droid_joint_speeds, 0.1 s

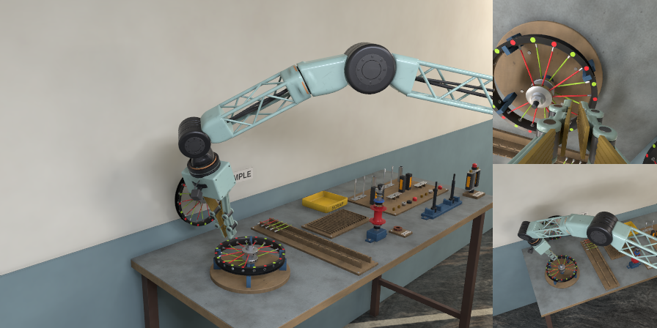R joints -5 72 46 -20 76 -50, 1030 -29 132, -19 -35 -92, 88 -47 -1, 10. Torso joints 260. Base. Camera 802 1319 733, 12 -95 -28, -99 -12 0

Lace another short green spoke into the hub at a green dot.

[0.25, -0.11, 0.33, -0.10, -0.15, 0.09, 0.94, 0.000, 0.000, 0.000, 0.00]
